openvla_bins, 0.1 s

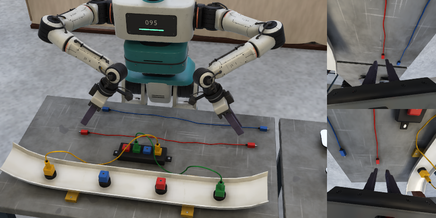R -295 37 1626, -51 63 59, -24 55 -80, 30. L 280 72 1574, 55 69 47, -3 -55 84, 30. Base. Camera 1192, -2 -75 -66

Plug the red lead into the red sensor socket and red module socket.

128 132 136 136 116 133 59 135 134 133 135 142 124 59 128 128 128
